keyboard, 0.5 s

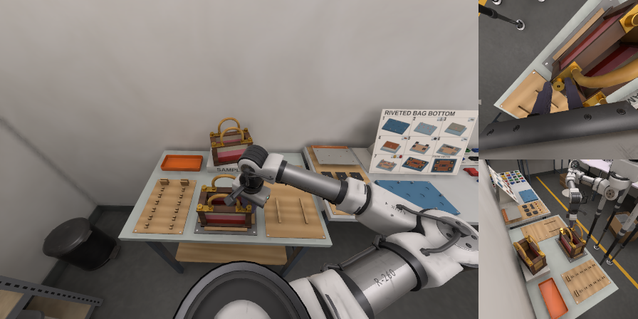R 35 521 300, 0 100 0, -84 0 54, 25. Base. Camera 668, 0 70 72, 100 0 0

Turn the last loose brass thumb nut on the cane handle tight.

> q59
